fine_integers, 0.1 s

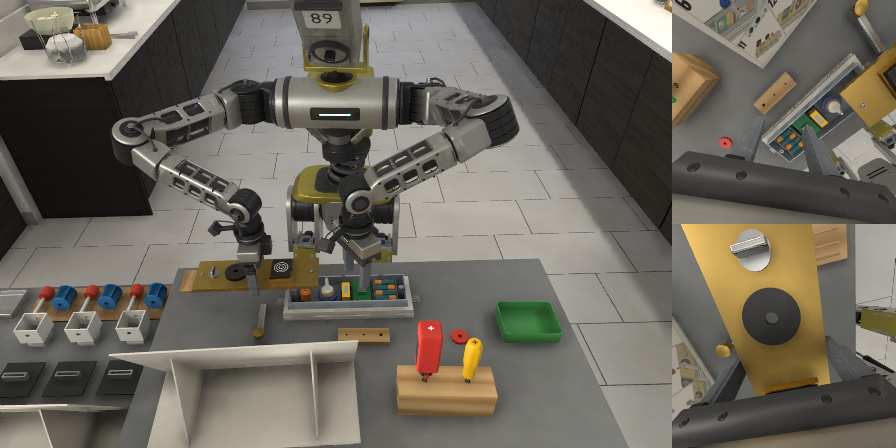R 345 -179 101, 0 1 -100, -100 -9 0, 97. L 422 66 192, 1 0 -100, -81 -59 -1, 50. Base. Camera 1195 113 948, -78 -9 -62, -9 100 -3
34550,-17907,10106,-23165,21177,101,9681,42226,6640,19155,-28005,14163,-108,4984,0,0,0

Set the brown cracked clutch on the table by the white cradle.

34960,-21952,10003,-23154,21175,-5,8674,38446,3340,17433,-26288,17304,0,4984,-23,-1,0
